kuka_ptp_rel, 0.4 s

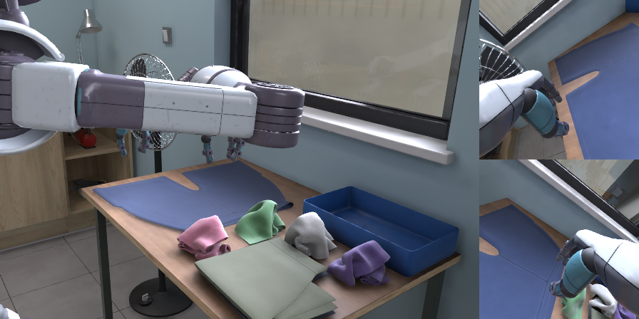R joints 111 32 -91 117 46 -86 87, 685 23 192, 0 0 -100, 100 0 0, 55, tips 21 20 153, 30 96 155, 6 94 154. L joints 19 68 2 133 43 -74 45, 558 396 135, -1 1 -100, -100 -9 1, 52, tips 22 -21 153, 30 -94 155, 6 -94 154. Torso joints 437. Base. Camera -62 -1091 619, 56 77 -31, 81 -59 2

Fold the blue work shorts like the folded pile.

R: PTP_REL {A1 -0.95, A2 0.51, A3 -0.60, A4 -3.52, A5 -0.94, A6 3.29, A7 -2.41}
R: GRIP(49.3)
R: SET_thumb({thumb_x 0.0, thumb_y -0.1, thumb_z 0.0})
R: SET_index({index_x -0.1, index_y -0.8, index_z 0.0})
R: SET_middle({middle_x 0.1, middle_y -1.9, middle_z -0.1})
L: PTP_REL {A1 15.53, A2 -10.18, A3 -9.67, A4 -7.05, A5 -3.87, A6 -7.12, A7 -5.16}
L: GRIP(49.8)
L: SET_thumb({thumb_x 0.0, thumb_y -0.3, thumb_z 0.0})
L: SET_index({index_x -0.1, index_y -0.1, index_z 0.0})
